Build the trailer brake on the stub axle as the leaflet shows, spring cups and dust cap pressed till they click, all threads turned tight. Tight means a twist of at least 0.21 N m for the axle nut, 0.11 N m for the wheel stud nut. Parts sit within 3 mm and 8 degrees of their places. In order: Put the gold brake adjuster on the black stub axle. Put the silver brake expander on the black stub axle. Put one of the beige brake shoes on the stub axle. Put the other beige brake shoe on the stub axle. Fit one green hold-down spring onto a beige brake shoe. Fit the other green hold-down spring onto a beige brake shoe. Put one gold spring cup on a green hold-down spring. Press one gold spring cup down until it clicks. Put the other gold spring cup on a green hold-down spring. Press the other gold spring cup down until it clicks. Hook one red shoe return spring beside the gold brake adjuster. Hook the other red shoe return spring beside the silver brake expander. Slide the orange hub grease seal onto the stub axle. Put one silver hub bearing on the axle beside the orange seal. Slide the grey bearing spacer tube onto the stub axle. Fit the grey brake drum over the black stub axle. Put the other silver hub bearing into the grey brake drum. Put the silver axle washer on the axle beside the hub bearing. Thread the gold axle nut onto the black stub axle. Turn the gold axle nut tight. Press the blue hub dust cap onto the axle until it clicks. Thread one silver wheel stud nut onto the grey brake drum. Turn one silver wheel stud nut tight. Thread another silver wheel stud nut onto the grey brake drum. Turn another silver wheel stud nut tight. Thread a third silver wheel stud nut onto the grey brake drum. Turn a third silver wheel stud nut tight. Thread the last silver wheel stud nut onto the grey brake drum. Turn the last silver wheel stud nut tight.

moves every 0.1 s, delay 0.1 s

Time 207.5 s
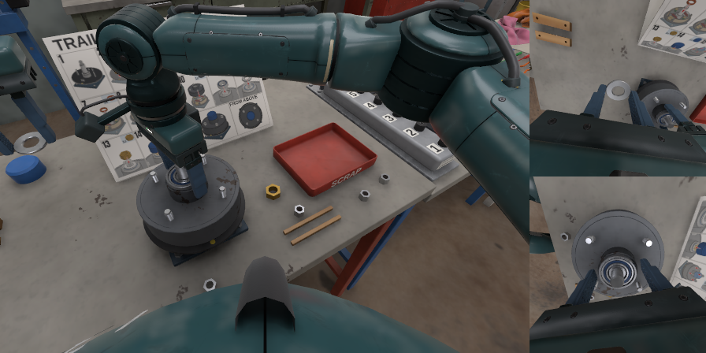C548 R467584322500600500430500571077e540530311 L415564321500600500587500550041e371526263

R506479502 L515502500500502499500
R514484506500501500500 L526503501499505499500
R524493510500503500500 L537503501497509499500
R534503515500504500500 L549505501496515498500
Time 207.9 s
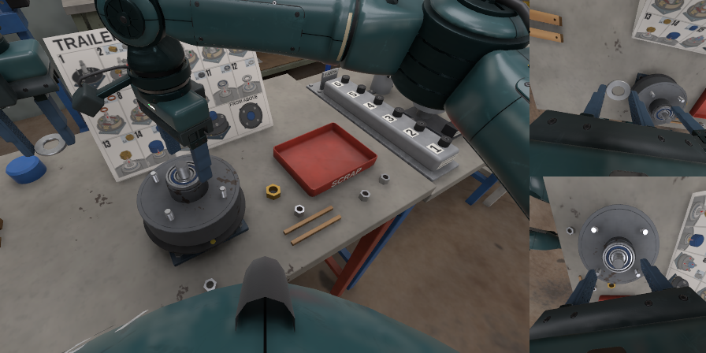C548 R471576324500600501430500572077e543527311 L424565322501600499589500545041e372524267

R542513518499505500500e538505504 L556506501495519498500
R546520519499507500500 L557507500494521498500e531488540
R546525519500507500500 L554507500494520498500e534489538
R541531517500507500500 L547507500495516499500
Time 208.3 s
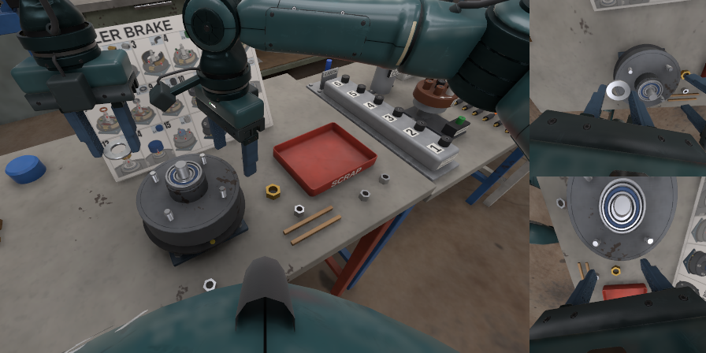C548 R490582332500600500437500578077e559529312 L448568322501599490599500517041e383520283

R534535514500507499500 L539506500496512499500
R524535511500505499500 L530506500498508499500
R515533507500504500500 L521506500499504499500
R508527503 L511506501
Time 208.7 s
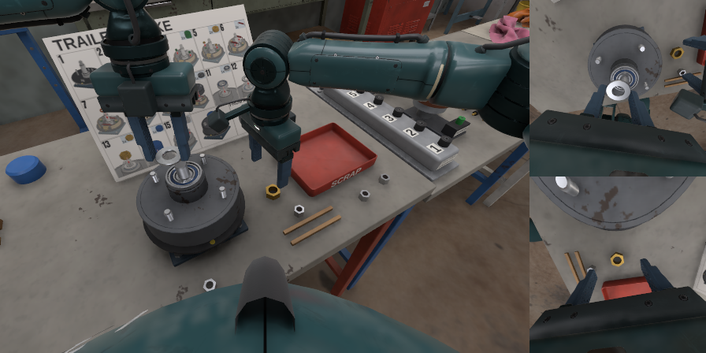C548 R503598337500600499444500583077e572537311 L464571322500599485600500501041e396518295

R503521501501501500500 L504506500500501500500
R501514500 L500503500
R500508500
hold
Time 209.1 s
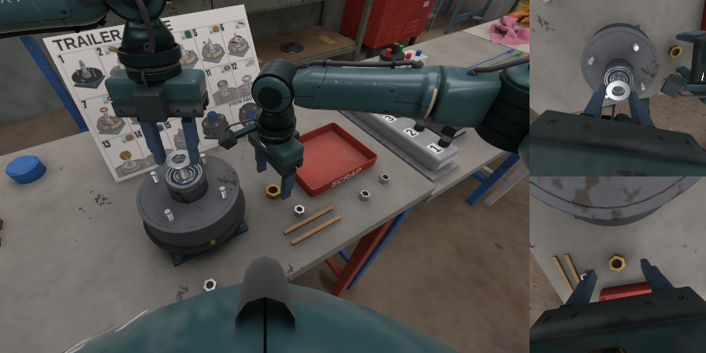C548 R505606338500600500446500584077e574542311 L466573322500599484600500499041e399519297

hold
R500500500
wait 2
R500504499500501500468 L500501500
R500508499 L500502499
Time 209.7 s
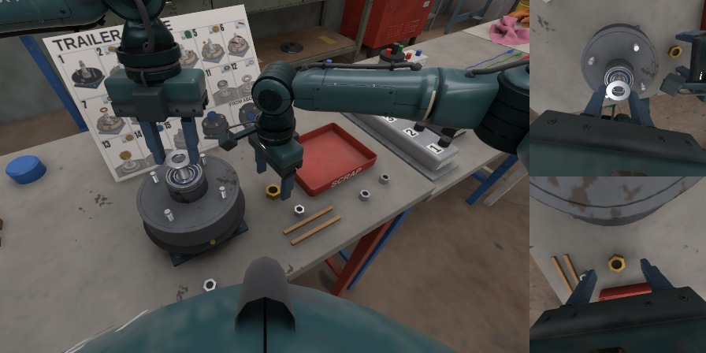C548 R505607338500600500446500584077e574543311 L466573322500599485600500499041e399519297

R500513499 L500504499
R500515500 L500505500
R500513500e499503500 L500508500
R500508500 L500510500
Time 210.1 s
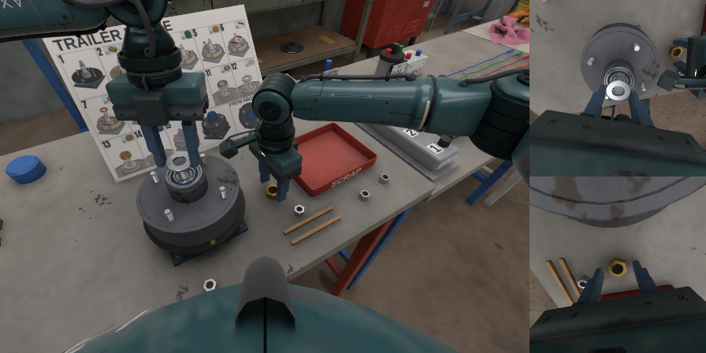C548 R505612338500600500446500584047e573545311 L466574322500599485600500499041e398520297

R500503500 L500510500
L500510500
L500508500
L500506500
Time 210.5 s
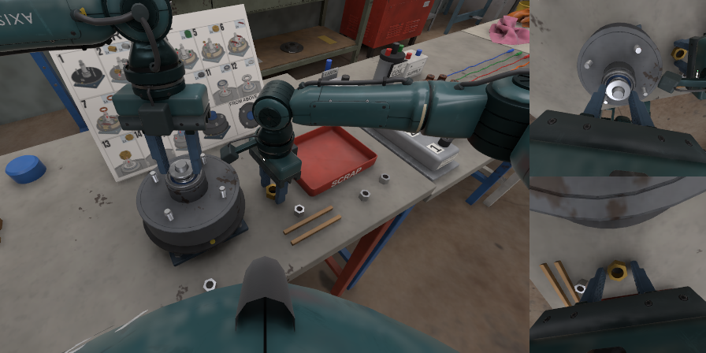C548 R505614338500600500446500584045e573545311 L466579322500599485600500499041e398521298

hold
hold
hold
R500500500500500500479 L500500500500500500539
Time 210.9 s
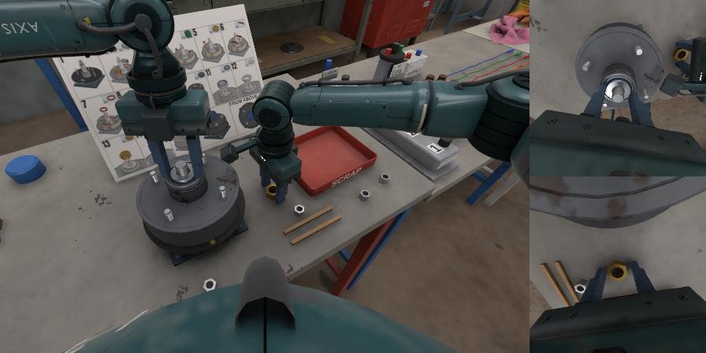C548 R505614338500600500446500584045e573545311 L466580322500599484600500499041e398522298

hold
hold
hold
hold
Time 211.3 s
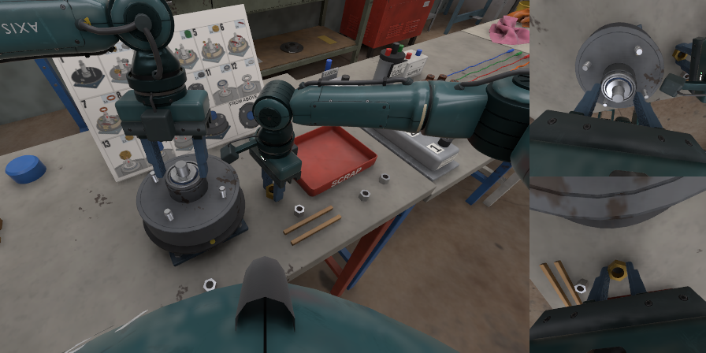C548 R505614338500600500446500584029e573545311 L466580322500599484600500499063e398522298

hold
hold
hold
R500497500 L500497500
R500492500 L499492500
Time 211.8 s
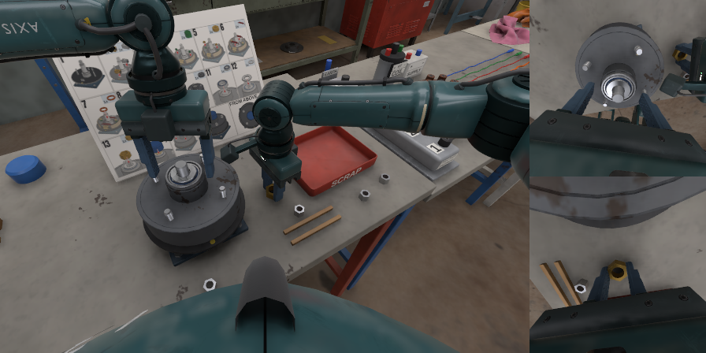C548 R505614338500600500446500584029e573545311 L466580322500599484600500499080e398522298

R499482500500495500500 L495485502501498500500
R497470499500487500500 L488479504501495500500
R493460497500477500500 L476480507501492500500e484492485
R486453494500465500500 L463488511501489500500e477498480
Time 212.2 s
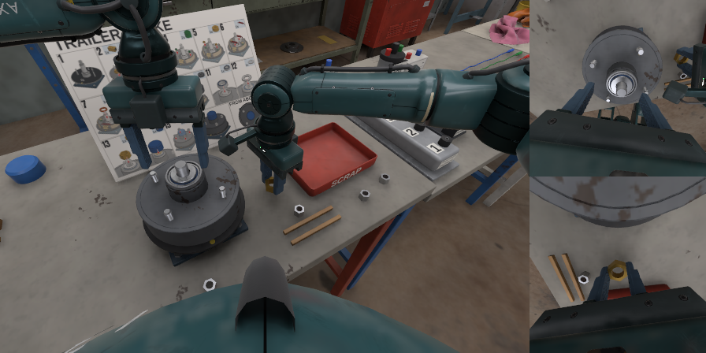C548 R504606337500600500439500579029e573542311 L463574322500599485600500503080e396520296

R480452491499458500500 L452499515501486500500e473504476
R475457490499455500500 L446509517502483500500
R471464489500454500500 L444514518503480501500
R468468487500454500500e472484500 L444517518502478501500
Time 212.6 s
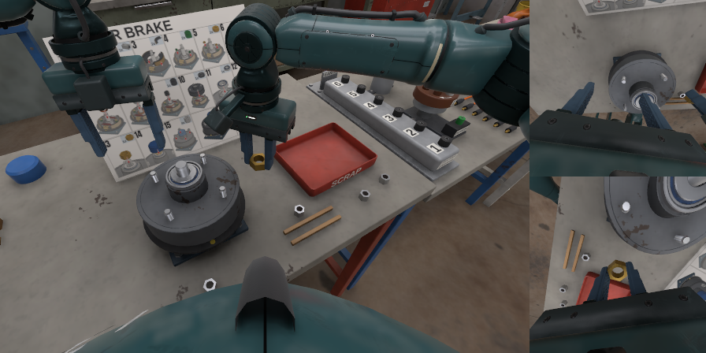C548 R496586334500600500404500530029e567532312 L443573329504599488597499524080e385521286

R465472485499455500500e468485499 L444519518502477501500
R463475485499458501500e465488498 L444520518502476502500
R464479485500463501500 L444520518503475503500
R467484486500469501500 L444520518503475503500
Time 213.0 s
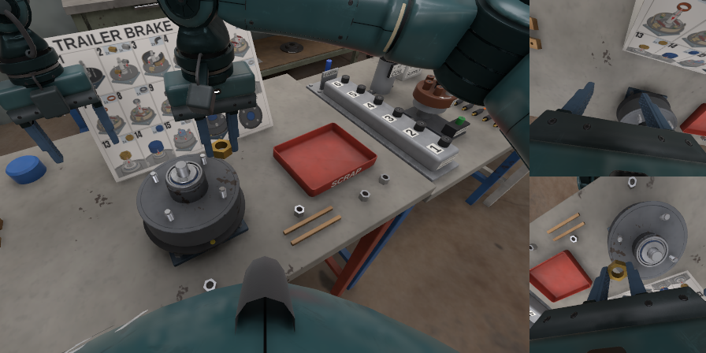C548 R481573328500600500407500463029e553526312 L418581337505600493582500557080e377527276

R472492489500478500500 L444519518502476502500
R479502492500485500500 L443519518502477502500
R487509495500491500500 L443520518502478503500
R495510498 L446520517501480503500
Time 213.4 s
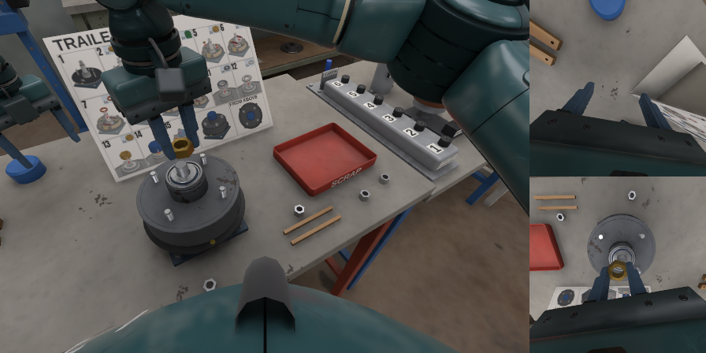C548 R468569323500600500427500432029e540525310 L392590345504600498556500583080e374532273

R500507499 L451519516501484502500e506504511
R501503500 L457517515501488502500e509502514
L465514512501491501500e509505516
L473512510501493501500
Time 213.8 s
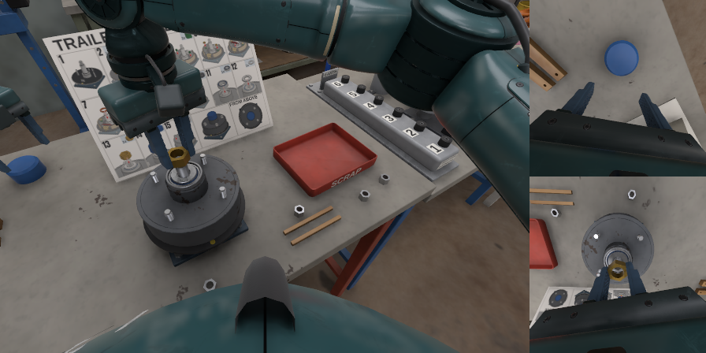C548 R467572322500600500429500430029e539526310 L370598351501600499533500595080e376534277

L483512506501496501500
L492510504
L498506502
hold
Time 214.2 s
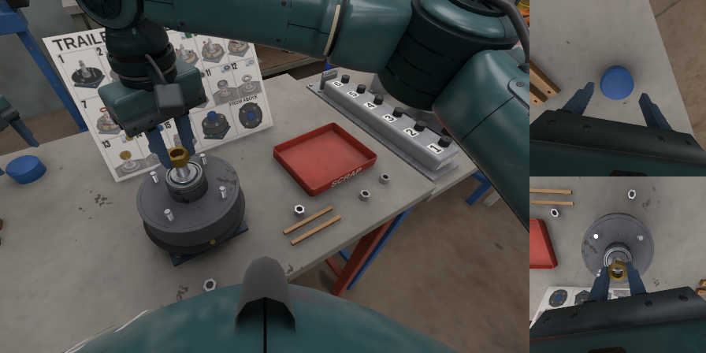C548 R467572322500600500429500430029e539527310 L361604354500600500526500597080e379537282

hold
hold
L500500500
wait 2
R500501500501500501500
R500502499
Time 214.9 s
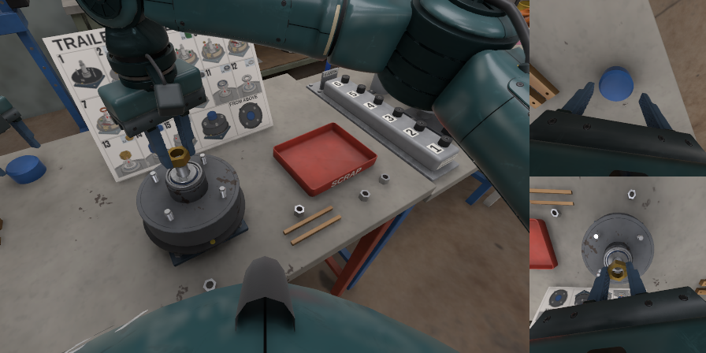C548 R467572322500600500429500430029e540527310 L361604354500600500526500597080e379537282

R500504499501500500500
R500506500
R500509500
R500510500
